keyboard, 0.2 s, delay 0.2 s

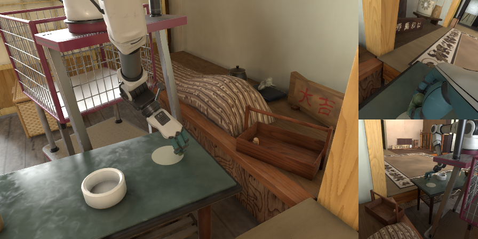R -28 484 712, 22 96 18, 63 0 -78, 19, tips 16 30 124, 21 64 125, 4 63 126, -12 58 121. Camera 1002, -3 48 88, 100 6 0

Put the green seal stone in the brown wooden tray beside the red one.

> d43 r2 w17 q3 x14
